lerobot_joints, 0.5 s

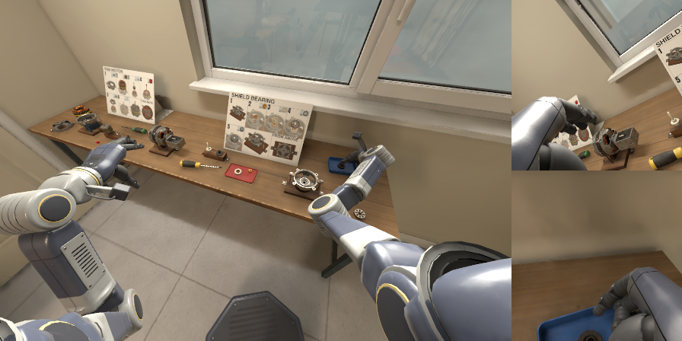R joints 13 52 52 55 -10 -53 6, 641 -525 63, 45 28 -85, 53 -85 0, 25, tips 15 19 124, 15 75 126, 6 44 67, -10 42 58, -22 41 52. L joints 46 28 -21 127 34 -82 -7, 497 281 285, 54 -5 -84, -83 8 -55, 96, tips 15 12 123, 21 -106 124, 4 -106 125, -13 -107 122, -28 -104 102. Torso joints 580. Base. Camera 112 -11 640, 66 -9 -74, -14 -99 0
{"right_j1.pos": 13.0, "right_j2.pos": 51.7, "right_j3.pos": 51.9, "right_j4.pos": 54.9, "right_j5.pos": -10.3, "right_j6.pos": -52.6, "right_j7.pos": 6.3, "right_grip.pos": 26, "right_thumb_x.pos": 15.0, "right_thumb_y.pos": 19.2, "right_thumb_z.pos": 124.0, "right_index_x.pos": 14.7, "right_index_y.pos": 74.8, "right_index_z.pos": 125.6, "right_middle_x.pos": 6.5, "right_middle_y.pos": 44.0, "right_middle_z.pos": 67.0, "right_ring_x.pos": -10.3, "right_ring_y.pos": 41.6, "right_ring_z.pos": 57.9, "right_little_x.pos": -21.9, "right_little_y.pos": 40.8, "right_little_z.pos": 52.1, "left_j1.pos": 45.5, "left_j2.pos": 27.5, "left_j3.pos": -21.0, "left_j4.pos": 126.7, "left_j5.pos": 33.6, "left_j6.pos": -81.8, "left_j7.pos": -7.1, "left_grip.pos": 100, "left_thumb_x.pos": 15.1, "left_thumb_y.pos": 12.0, "left_thumb_z.pos": 123.1, "left_index_x.pos": 21.1, "left_index_y.pos": -105.7, "left_index_z.pos": 124.2, "left_middle_x.pos": 4.0, "left_middle_y.pos": -106.2, "left_middle_z.pos": 125.3, "left_ring_x.pos": -12.5, "left_ring_y.pos": -106.9, "left_ring_z.pos": 121.5, "left_little_x.pos": -28.1, "left_little_y.pos": -104.4, "left_little_z.pos": 102.2, "t1.pos": 580.0, "forward.pos": 0.0, "left.pos": 0.0, "turn_left.pos": 0.0}

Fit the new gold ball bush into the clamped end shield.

{"right_j1.pos": -0.7, "right_j2.pos": 47.1, "right_j3.pos": 53.1, "right_j4.pos": 74.3, "right_j5.pos": -6.2, "right_j6.pos": -64.4, "right_j7.pos": 7.1, "right_grip.pos": 27, "right_thumb_x.pos": 15.1, "right_thumb_y.pos": 18.7, "right_thumb_z.pos": 124.0, "right_index_x.pos": 14.8, "right_index_y.pos": 74.5, "right_index_z.pos": 125.6, "right_middle_x.pos": 6.5, "right_middle_y.pos": 43.8, "right_middle_z.pos": 74.3, "right_ring_x.pos": -10.3, "right_ring_y.pos": 40.0, "right_ring_z.pos": 65.3, "right_little_x.pos": -20.9, "right_little_y.pos": 39.8, "right_little_z.pos": 58.1, "left_j1.pos": 45.6, "left_j2.pos": 27.1, "left_j3.pos": -21.1, "left_j4.pos": 126.7, "left_j5.pos": 33.5, "left_j6.pos": -81.5, "left_j7.pos": -7.3, "left_grip.pos": 100, "left_thumb_x.pos": 15.0, "left_thumb_y.pos": 11.9, "left_thumb_z.pos": 123.1, "left_index_x.pos": 21.1, "left_index_y.pos": -105.6, "left_index_z.pos": 124.3, "left_middle_x.pos": 4.0, "left_middle_y.pos": -106.2, "left_middle_z.pos": 125.3, "left_ring_x.pos": -12.6, "left_ring_y.pos": -106.9, "left_ring_z.pos": 121.5, "left_little_x.pos": -28.2, "left_little_y.pos": -104.4, "left_little_z.pos": 102.2, "t1.pos": 581.6, "forward.pos": -0.1, "left.pos": 0.0, "turn_left.pos": 0.0}
